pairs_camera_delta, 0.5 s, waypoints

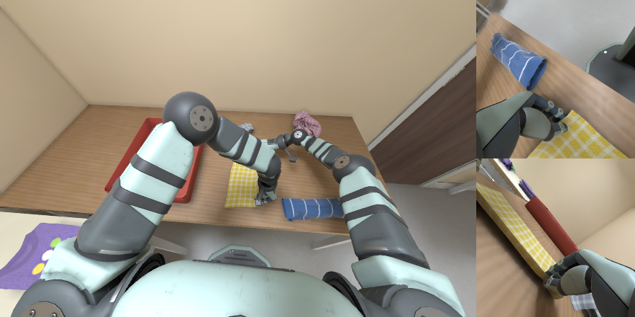R 97 -16 760, -38 50 78, -92 -27 -27, 0, tips 14 34 105, 21 46 106, 6 44 105, -8 35 50. L 80 163 636, -53 45 72, -84 -35 -40, 0, tips 11 -32 105, 21 -43 105, 6 -45 105, -8 -35 50. Base. Head 5 55. Camera 638, 0 -57 -82

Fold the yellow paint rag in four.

R: position x=-1 y=-1 z=+0 rotation rx=+0.0 ry=-0.1 rz=+0.0 grip=+22 thumb thumb_x=-2 thumb_y=-12 thumb_z=-2 index index_x=-1 index_y=+11 index_z=+0 middle middle_x=+0 middle_y=+12 middle_z=+0 ring ring_x=+0 ring_y=-2 ring_z=+6 | L: position x=+0 y=+0 z=+0 rotation rx=+0.1 ry=+0.1 rz=+0.0 grip=+20 thumb thumb_x=+1 thumb_y=+9 thumb_z=+0 index index_x=-2 index_y=-13 index_z=-1 middle middle_x=+0 middle_y=-11 middle_z=+0 ring ring_x=+0 ring_y=+1 ring_z=+5 | base forward=+0 left=+0 turn_left=+0.0
